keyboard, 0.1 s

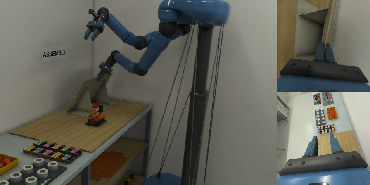R -285 106 1657, -26 65 -71, -94 0 34, 37. L -286 437 2080, -56 82 -11, -80 -50 34, 7. Base. Camera 690, 1 25 97, 100 -6 0

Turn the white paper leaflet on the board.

L> z33
